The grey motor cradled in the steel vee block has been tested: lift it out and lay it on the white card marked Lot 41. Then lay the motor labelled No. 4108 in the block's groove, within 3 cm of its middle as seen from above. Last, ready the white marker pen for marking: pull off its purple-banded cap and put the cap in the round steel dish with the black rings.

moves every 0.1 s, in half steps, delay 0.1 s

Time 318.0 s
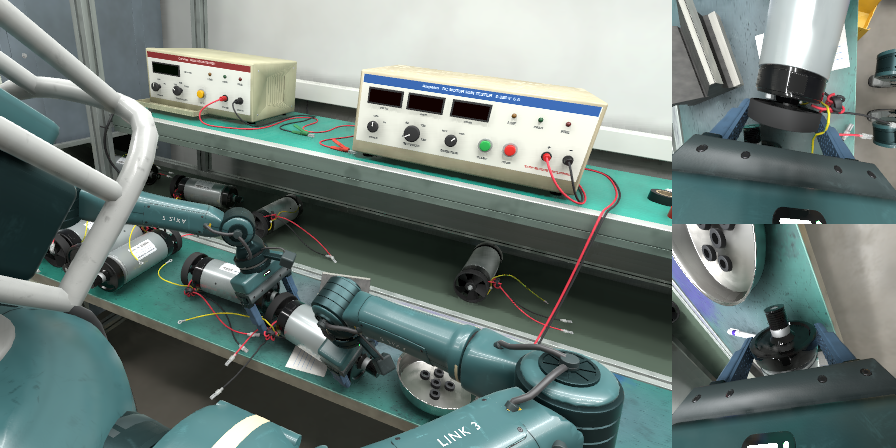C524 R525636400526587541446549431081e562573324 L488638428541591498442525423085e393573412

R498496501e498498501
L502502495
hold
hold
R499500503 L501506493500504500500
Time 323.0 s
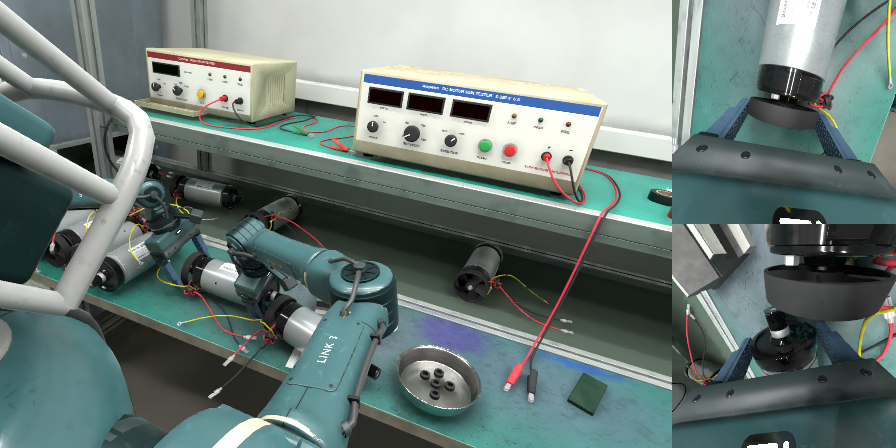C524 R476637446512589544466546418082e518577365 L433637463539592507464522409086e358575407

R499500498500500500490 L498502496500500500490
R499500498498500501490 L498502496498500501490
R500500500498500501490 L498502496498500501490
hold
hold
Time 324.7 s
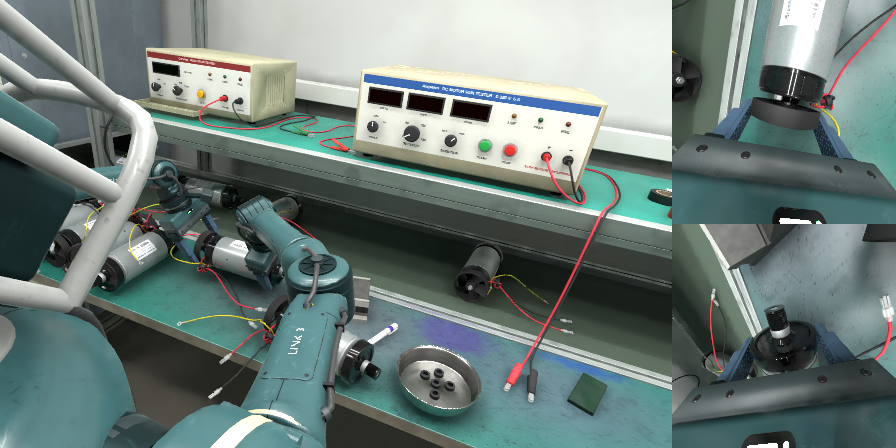C524 R480627464514586549468551420081e504576368 L436628481541590512465528411083e372574411

R514404498 L506406495
R510416493502498499500 L503418492502498499500
R509436496 L501438493502498499500
R507452497503498501500 L499452494
R505466496 L498468495
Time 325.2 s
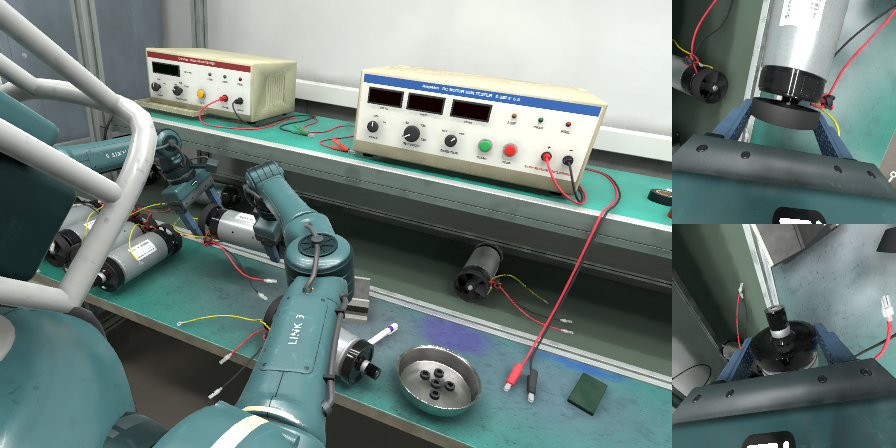C524 R482612465513586549470551419081e504570368 L438613481541590513467528410083e373568410

hold
hold
hold
R516484493502498499500 L509484491502500499500
R533484490500496500500 L524486485502498499500
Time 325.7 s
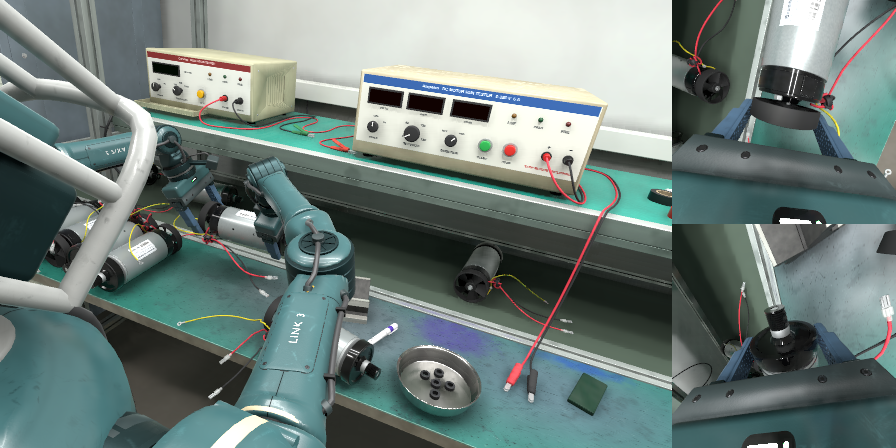C524 R483611464512586549471551419081e505568367 L439612480541590513468528409083e374567410

R551486486500494500500 L541486479500494500500
R562488483500494500500 L552488474500494500500
R577488480498492501500 L567488468500492500500e532486503
R587490478498490501500 L577490463498490501500e542484501
R595490477496490502500 L585490459497490499500e548486500
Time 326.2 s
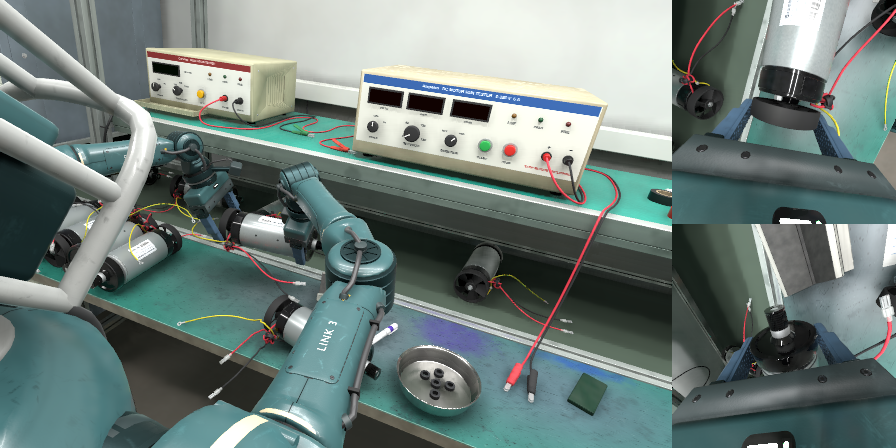C524 R498611462508587548476549416081e517569364 L453613474539591514474526407083e379566411

R593490477496490500500 L585490459497490499500e552490498
R593488477497490499500 L586488461499490498500e557488496
R593490477498490501500 L585488459499490498500e558490493
R592492476496490502500 L587490458499490498500e567494492
R590496476496490500500 L586494461499490498500e569500488
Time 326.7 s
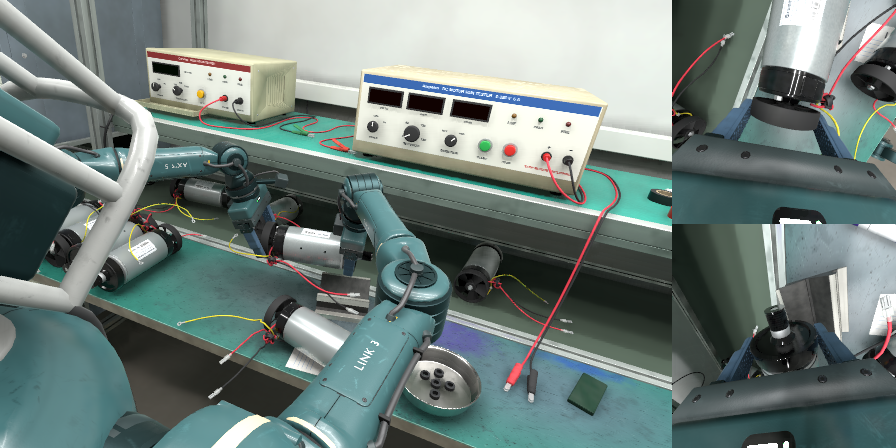C524 R523613457501589546485545412081e532571358 L477615464536592514484521404083e395564410

R579512480497492499500 L573512467499492498500e560508488
R561530483497494499500 L556528473501494497500e547514492
R534540489 L531538481501496497500e523522498
R515536493499500498500 L512536492e508520503
R502526495 L500524496e497510503
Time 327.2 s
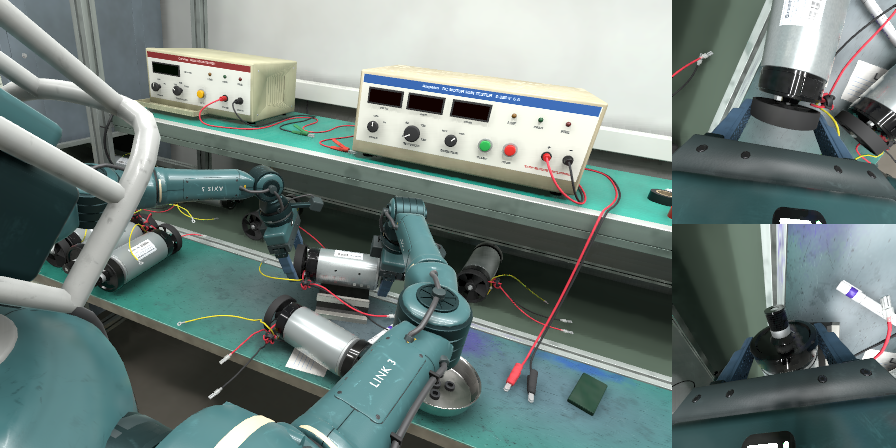C524 R539625454498590543491543410081e538578354 L493626457535593514491519402083e411570407

R500514496 L497512497
R500506496 L497504497
R500502496 L497502497
R500502496 L497502497
R498506496 L497508497
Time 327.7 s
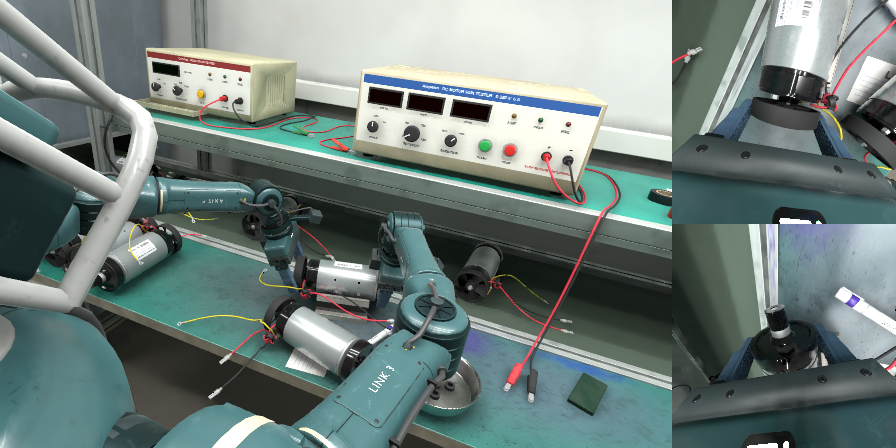C524 R540629454498590544491544411081e538580354 L493630457536592515491520402083e411571408

R498508496 L497510497
hold
hold
R499490498500500500500 L498492501500500500500
hold
hold
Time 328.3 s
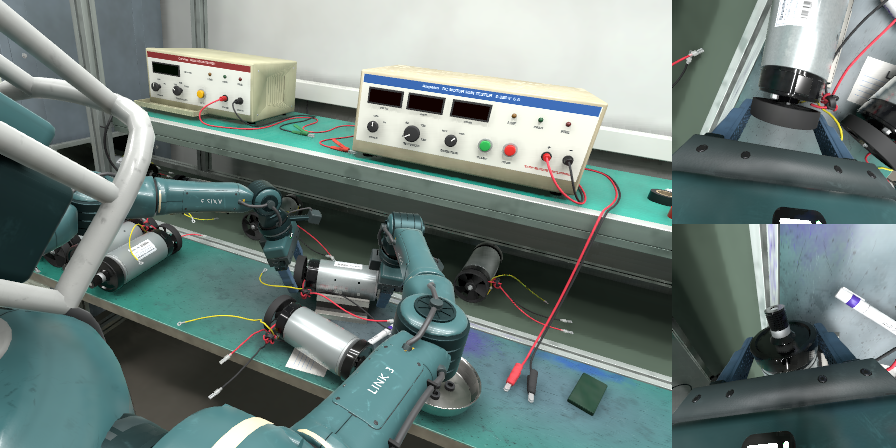C524 R540629454498590544491544411081e538581354 L494630457536592515491520402083e411571408

hold
R498486496500500500500 L497490497500500500500
hold
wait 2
L497488497
hold
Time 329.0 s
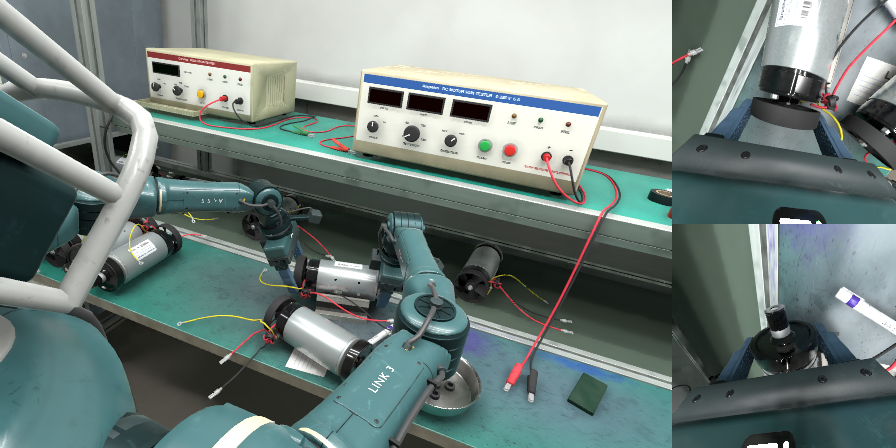C524 R540629454498590544491544410081e538580354 L493630457536592515491519402083e411571408

hold
hold
R498496496500500500514 L498496496500500500514
R498496496500500500512
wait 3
R499496492499502498500 L492494497
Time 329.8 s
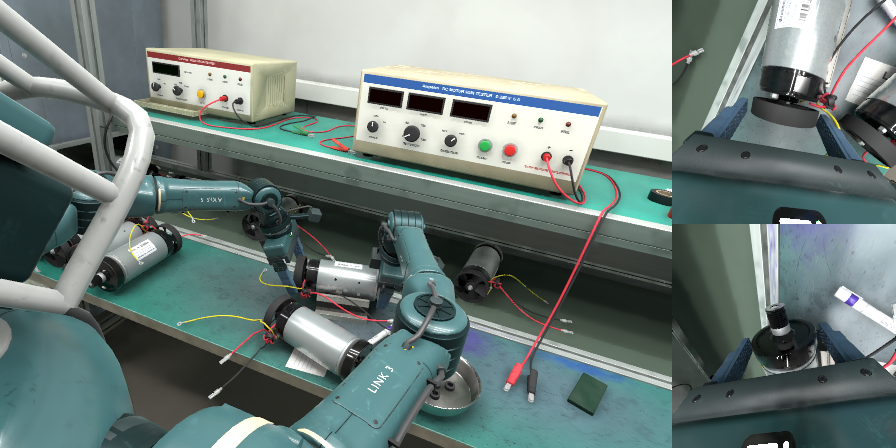C524 R539628454498590544491544411093e538580354 L493630457536592515491519402097e411571408

R500486485 L484482494
R502460475 L475452489
R501434464498498501496 L469426485500500500495
R495430456495490498500 L477422478487492495500
R491442451489480496492 L487434471469484490495
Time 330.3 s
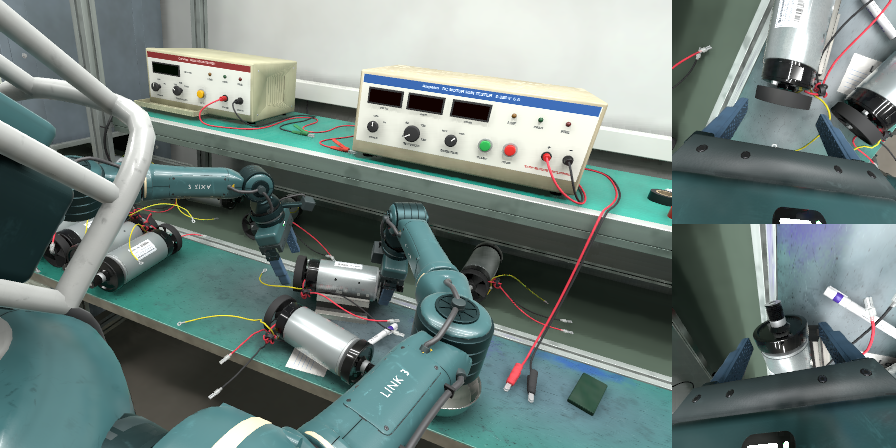C524 R540620449499590544491543410089e544576349 L488620455536592515491520402092e403565409

R487472451483466492500 L499454470459478488500
R483498453478456490492 L508468470454476486495
R481512454476452491500 L516480468453476484500
R480516456476452491492 L517484470453474484495
R482518455477450488500 L518482472451472483500
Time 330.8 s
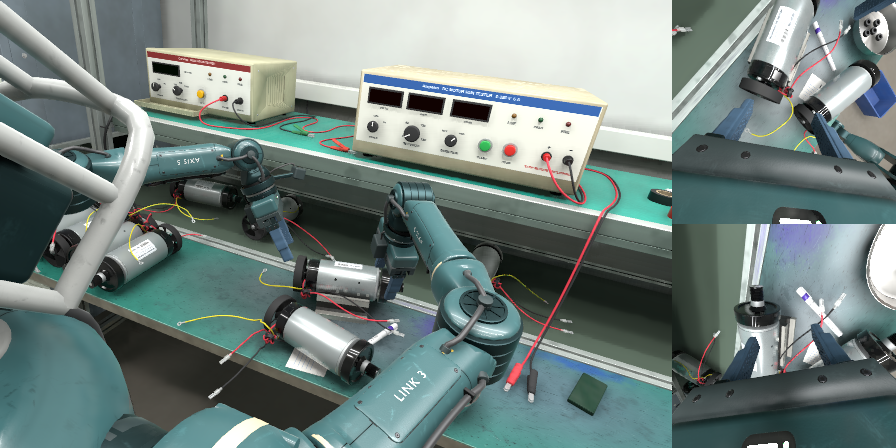C524 R536615434494596526529526408068e547571346 L489608446548587487513478403078e401566409

R483516457477452488493 L519482474451474483495
R485516458478454490500 L520484471451474483500
R487514462478458490497 L520482471451474483495
R489510470483468492500 L519480474451474483500
R491506480489478496500 L518482476453474484495
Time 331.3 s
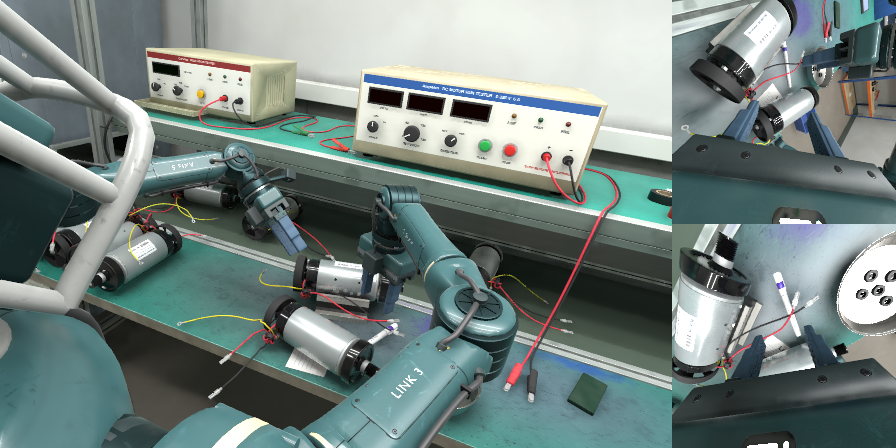C524 R532619423498600504567504426055e546571347 L494603438567566465528434430067e398573411

R497504488495488498500 L520482476452472482500
R500502496497496499500 L521480477451472483495
L517480479453474484500
L516480482456476485500e469524503
L511486486466482487500
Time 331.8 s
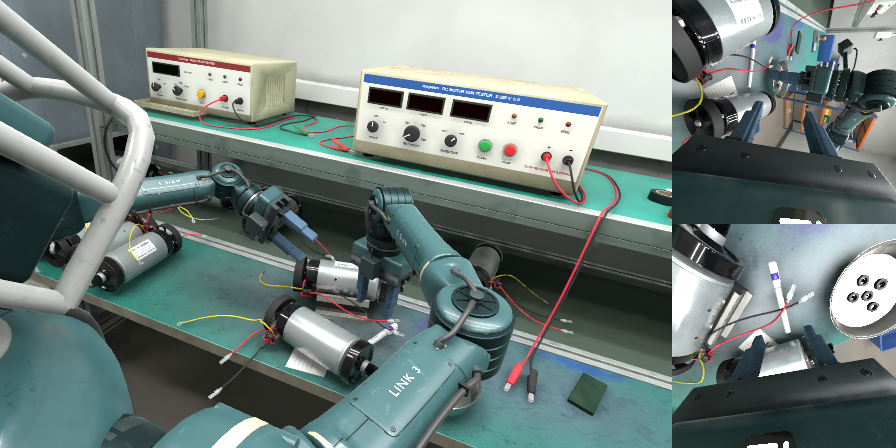C524 R531620421500600500572500431055e546572347 L500597432585537462528408474057e389581412

L509490491476488491500
L505494496487494495500
L501500497497498497497
L500500500500500500497
hold
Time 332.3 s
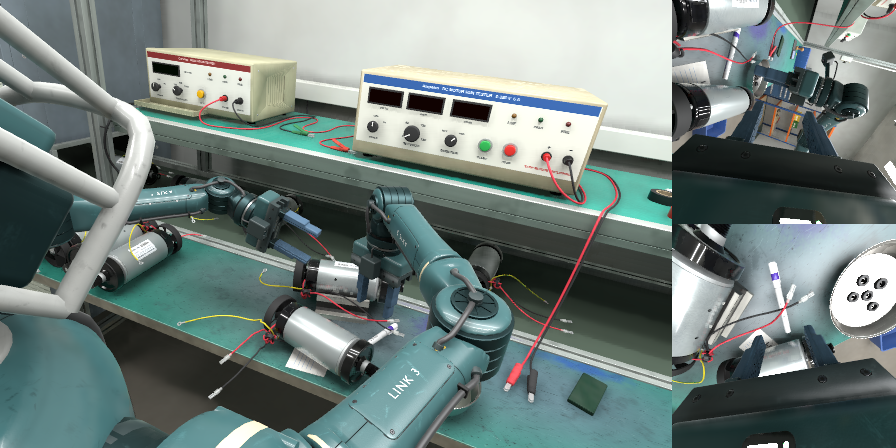C524 R531620421500600500572500431055e546572347 L501596430590526464524403491054e387584412

hold
hold
R493516494500500500489
R488534488500502500474
R486556484
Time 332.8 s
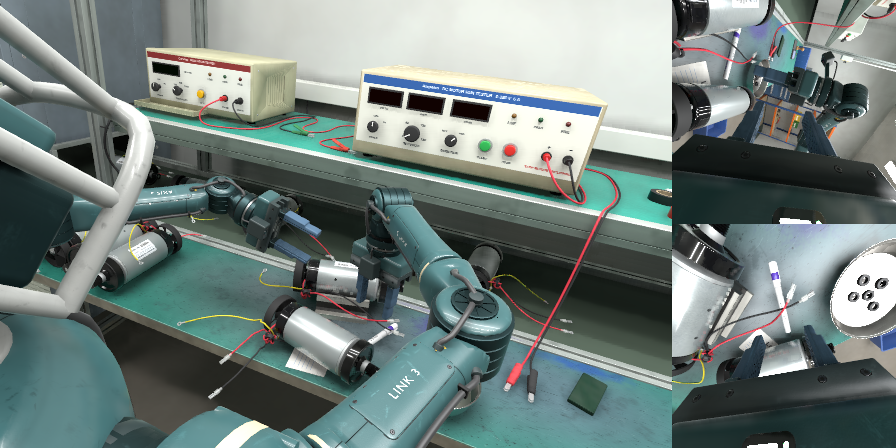C524 R530621421500600500572500431052e546572347 L501595430589526464524403491054e387583412

R486568484500500500482
R491572491500500500500e508526494
R498562496
R500546500
R500536500
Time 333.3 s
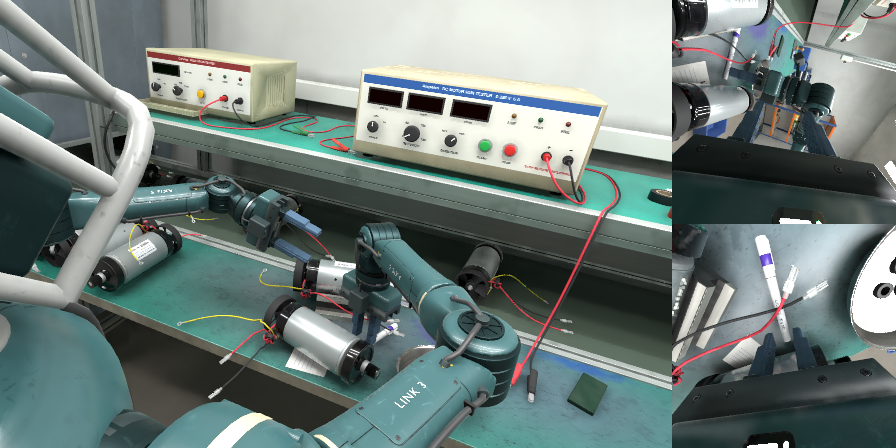C524 R528637418500600500572500430025e549579345 L501595430589526464524403490054e387582412

R500524500
R500520500
R500512500
hold
hold
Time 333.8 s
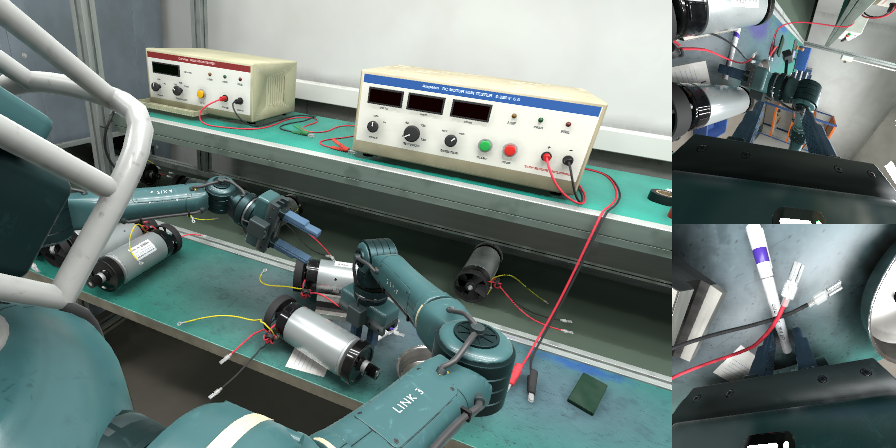C524 R528644418500600501572501430026e548582345 L501595430589526464524403490054e387582412

R500506500500500500474
hold
hold
hold
hold
hold
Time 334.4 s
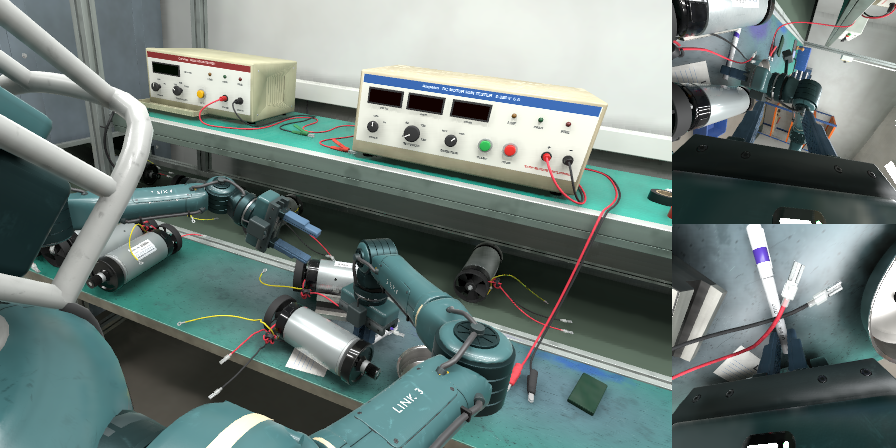C524 R528644418500600501571501430011e548582345 L501595430589526464524403490054e387582412

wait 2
R501494497498504501500
R505484496497512503500
R510480493495522509500
R516482491493532510500
R517484488492536512500
R515484489492536512500
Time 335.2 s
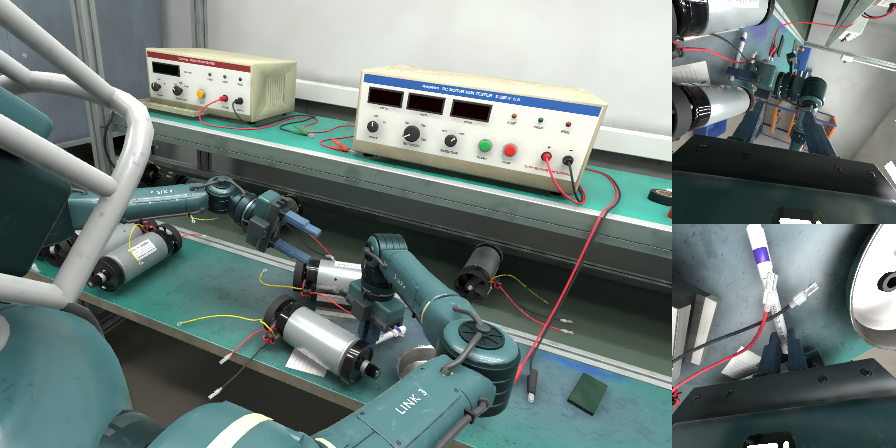C524 R530640416495600497560501420011e549581344 L501595430589526464524403491054e387582412

R509486491491536515500
R501484497492536517500
R495484502495536518500
R489482505496534520500
R487480506497532521500
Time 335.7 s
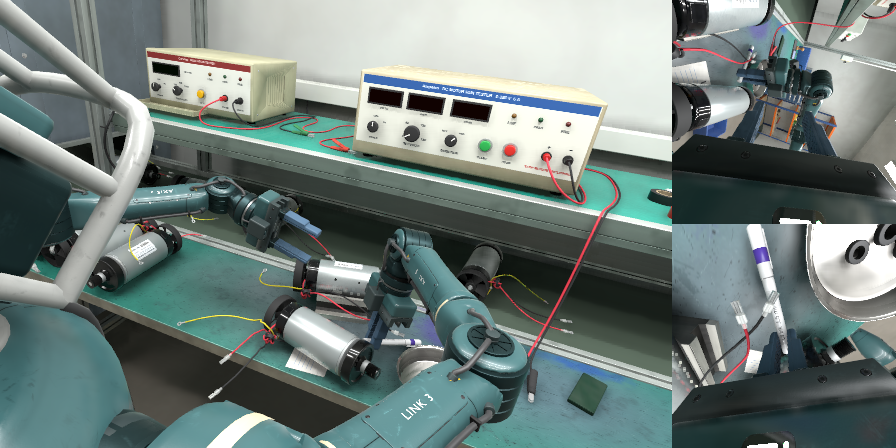C524 R531636415479598495529501404011e551581342 L501595430589526464524403490054e387582412

R485476505495530522500
R478462499496524526500
R472448491496514530500
R472438486498504529500
R475434483500496524500
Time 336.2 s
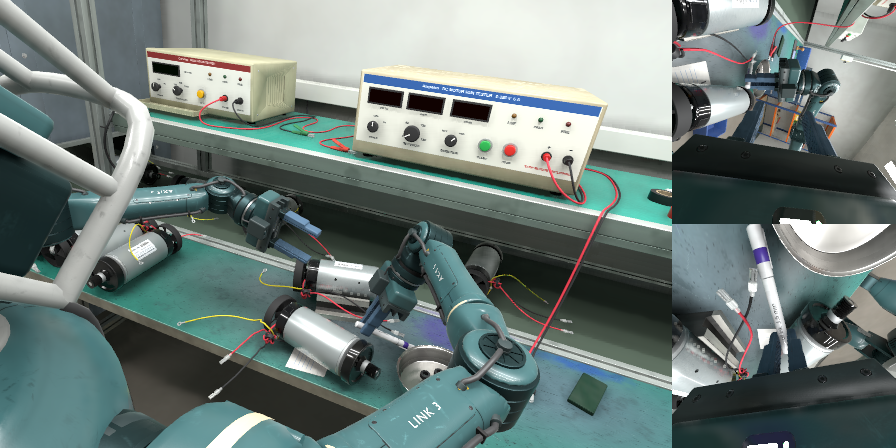C524 R526627415455589498505500400011e553582340 L501595430589526464524403490054e387582412

R485434476508482512500
R494440472516472501500
R501454469525466497500
R506470469533464496500 L504500498
R507480468539464498500 L518502492
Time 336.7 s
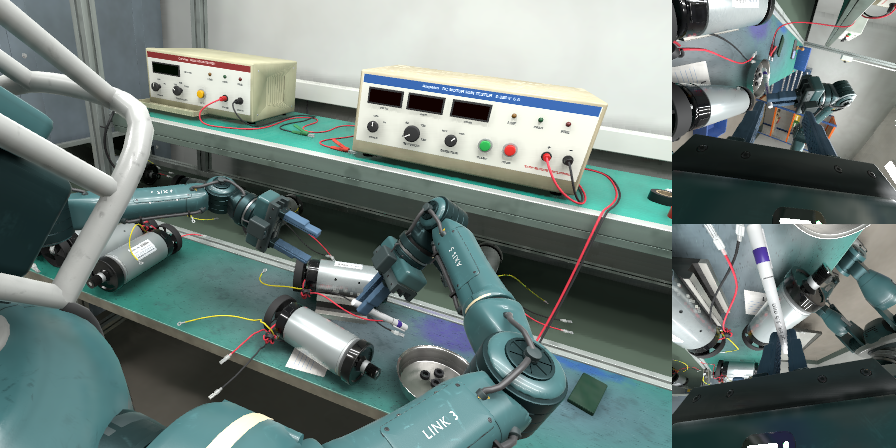C524 R523611408448585498523512403011e557578335 L501595430589526464524403491054e387582412

R507484468539462500500 L535502486500500500496
R507484466539462500500 L557504476
R505484467539464500500e524500447 L575504468500500500493
R507482466541462499500e520502443 L585504466
R507482468541462499500 L580504468
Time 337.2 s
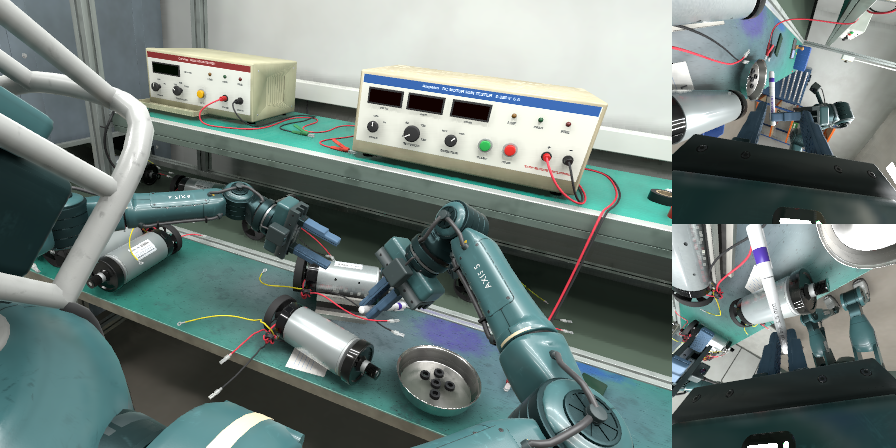C524 R524606399447584512553544428011e564580320 L513596425589526463524403491047e397583411

R506484469539466498500 L560504477
R505486472534468498500 L539504484
R503488477526474499500 L518502492
R501492484518484501500 L507500497500498500497
R499496494509492500500
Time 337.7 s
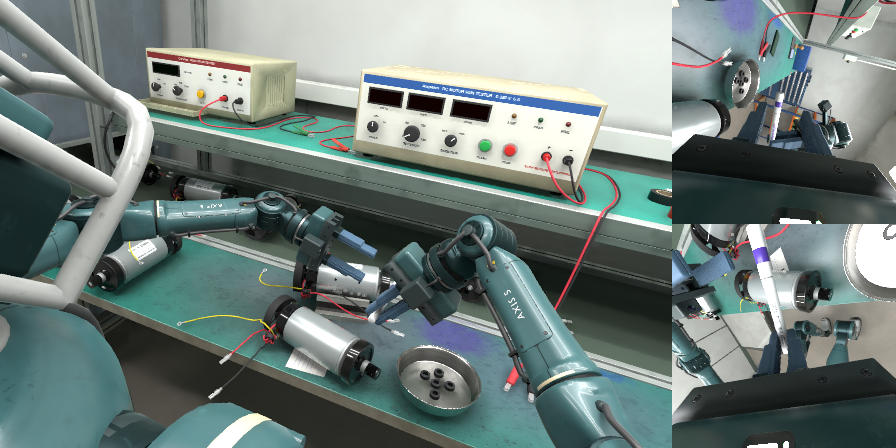C524 R526601390442578523571562468011e568582306 L528597420589526464524403491047e410583409

hold
hold
hold
hold
L516506491500500500492
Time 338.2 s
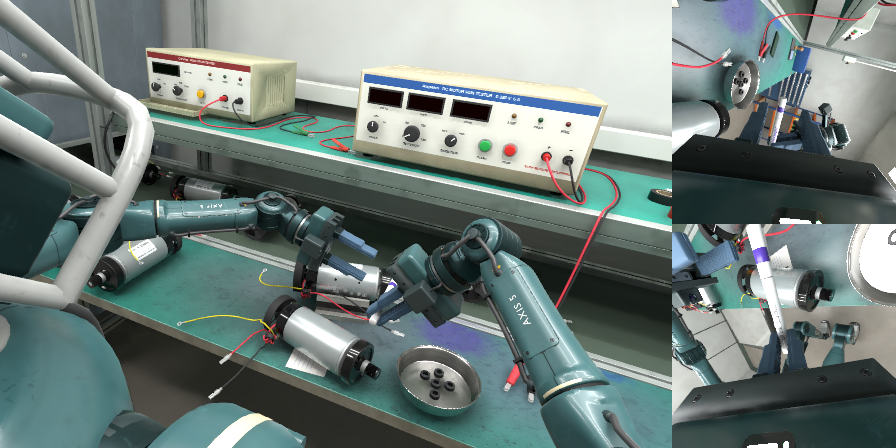C524 R526601390441577524572563471011e568582306 L528597420590526464524403491044e410583409

L534514482500500500484
R502500499 L546518475
L548518476500500500495
L544514480
R500500500 L535510484
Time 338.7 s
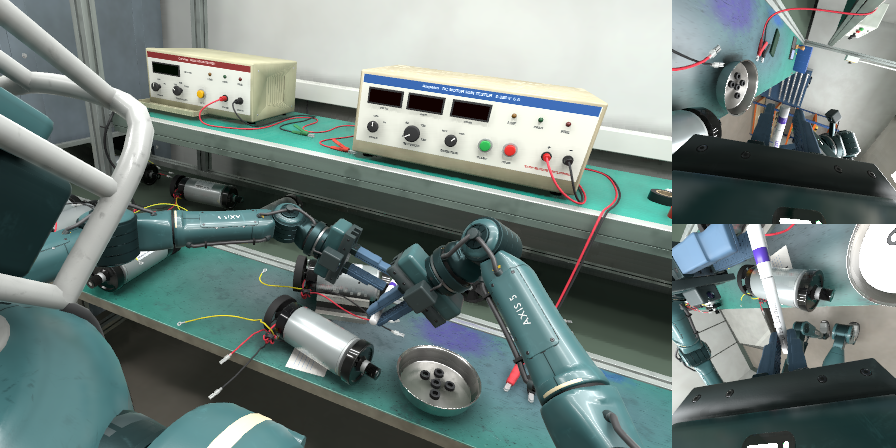C524 R526601390442578524572563471011e568582306 L539601414589526464525403491026e420585404

L519506494
hold
L500500500
L500500500500500500474
hold
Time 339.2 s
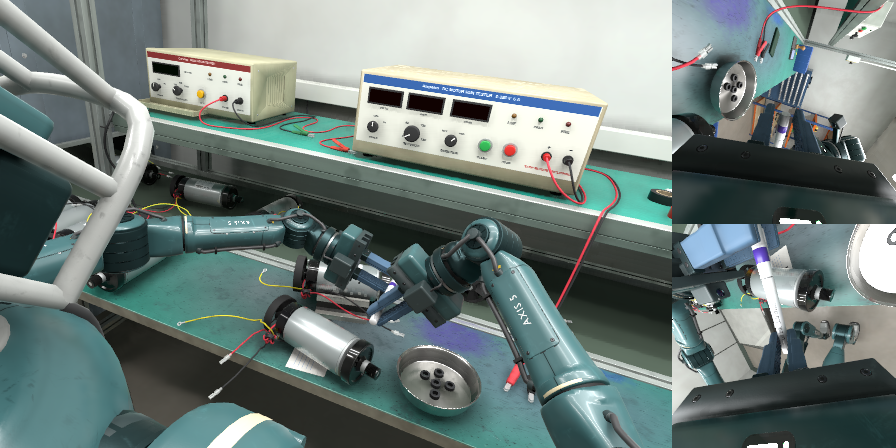C524 R526601390442577524572563471011e568582306 L541602413590526464524403491026e423585403

hold
hold
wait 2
R498500495
R495500489
R493498484
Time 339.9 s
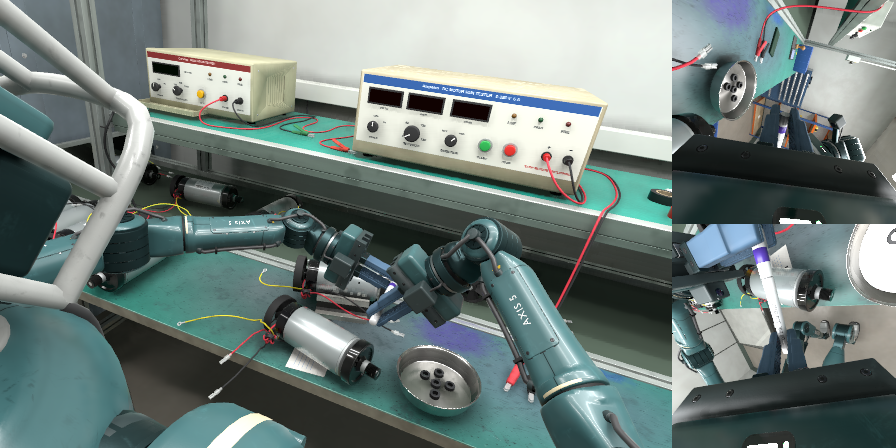C524 R526601389442578524572563471011e569583305 L541602413589526463524403491014e423585403

R490498478
R489500470 L500500500
R484500461
R483500462
R486498469
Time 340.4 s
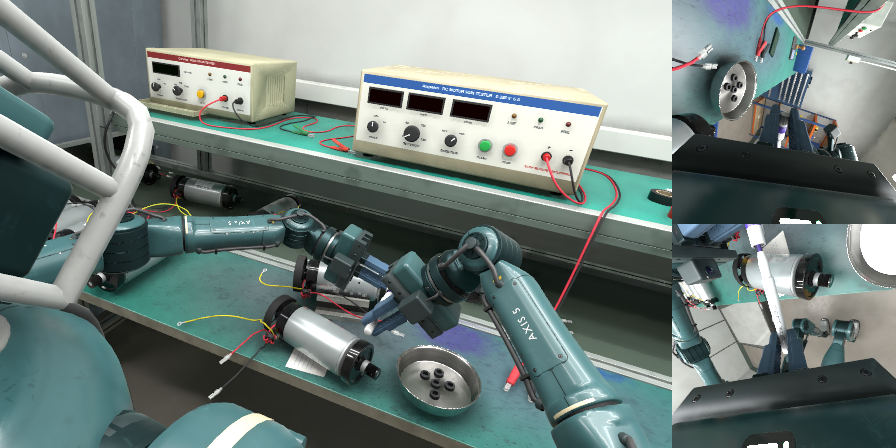C524 R523601383442578524572563471011e569582299 L541602413589526464525403491014e423585403

R492500482
hold
hold
hold
R501504511491508500500 L484498507
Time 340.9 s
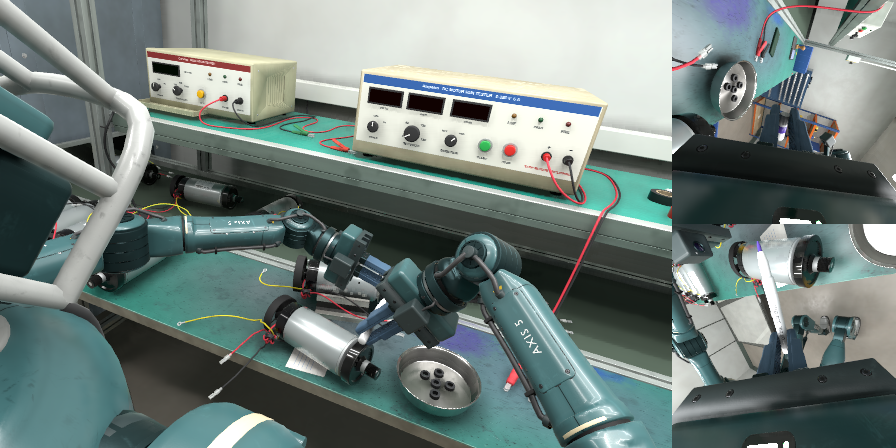C524 R521601378441577524572563471011e570582295 L541602413589526464525403491014e423585403

R502508523483516501500 L463498515
R502512539472526502500 L437496526
R504516547463534501500 L422496531
R502518552461536500500 L411494536
R502518552459538501500e484486571 L407496538
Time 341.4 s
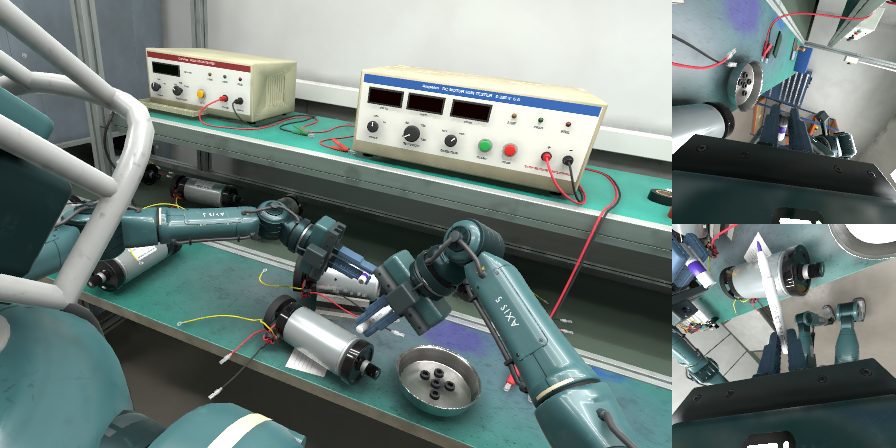C524 R522604387445582517562553442011e568582306 L527601419590526464524403491014e410585408

R503518554459538501500 L411496536
R503518554458538499500 L420496532
R500518553458540499500 L440496523
R500518553459540501500 L461498516
R503528554460540503500 L482498508e485494500
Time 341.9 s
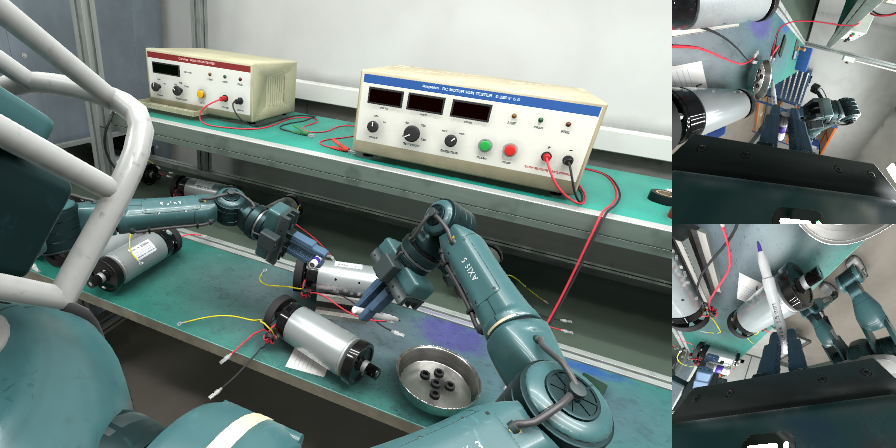C524 R522609404448585500530518406011e560579330 L505600428590526464524403491014e389586412

R504540553464540503500 L495500502e493494499
R508560542479532498500 Le500498500
R514576531493524490500
R526580523501510478500 L500500500
R534570517503498468500
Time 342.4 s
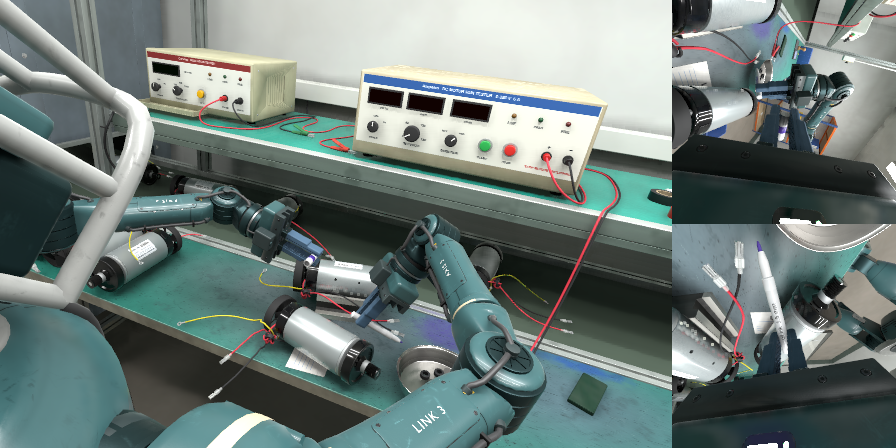C524 R524624414451587498504500400011e553582339 L504600428590526464525403491014e389585412

R529554506505484467500
R522536499505472472500
R517524494504466476500
R513520494505464478500
R509518496506464480500
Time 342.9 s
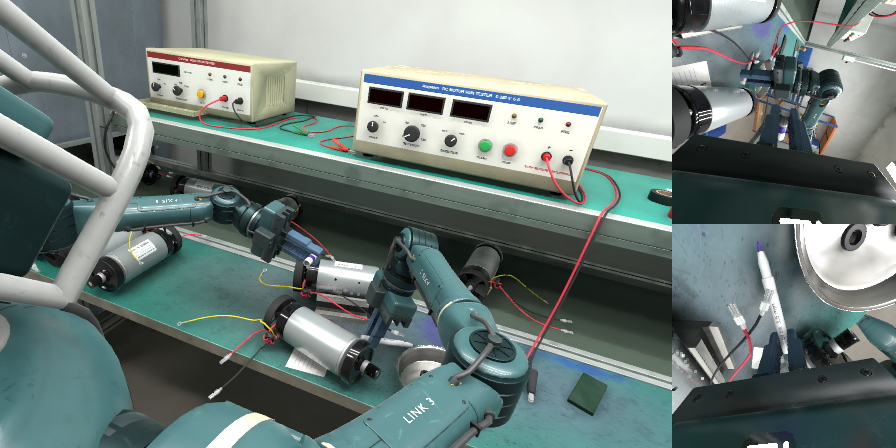C524 R531636415476597495526501403011e551582342 L504600428590526464524403491014e389585412

R503516501507464481500
R494516505506464484500
R487514510506462484500
R485514511509464485500
R487514510508468490500
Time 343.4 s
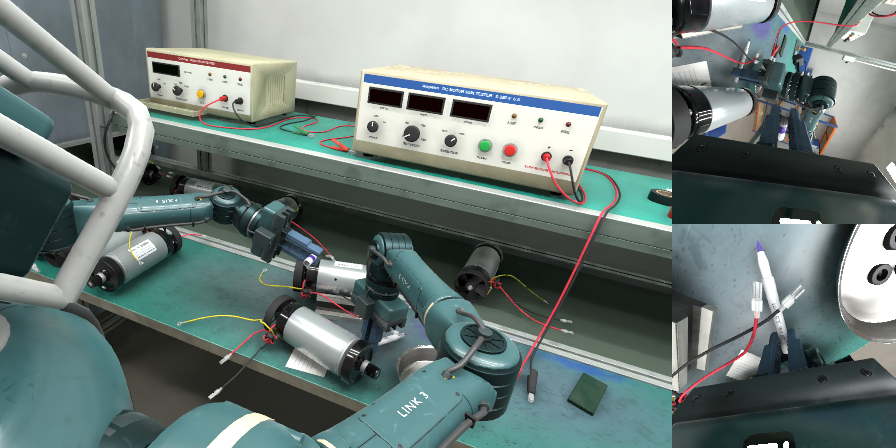C524 R530640416495600497558500418011e550582344 L504600428589526464524403491014e389585412

R492516506506478493500
R495518504503490497500
R496512502
hold
R500504500500500500500
hold
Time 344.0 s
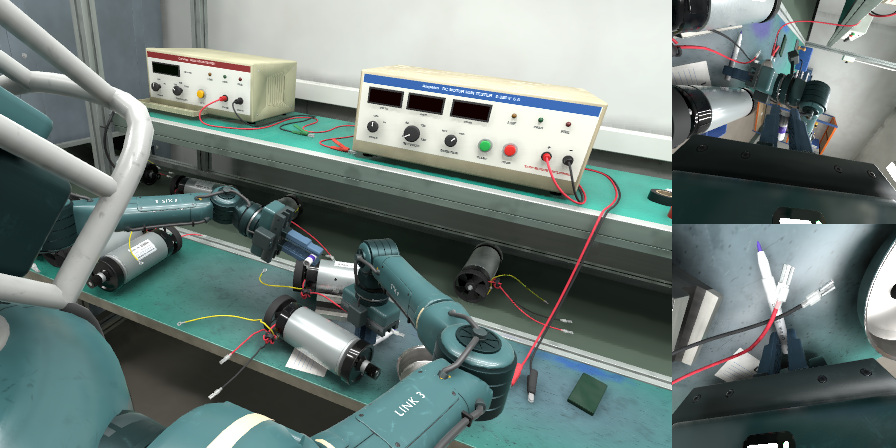C524 R528644417500600500569500427011e549583344 L504600428590526464524403491014e389585412

R500500500
hold
hold
hold
R500500500500500500514
R500500500500500500511
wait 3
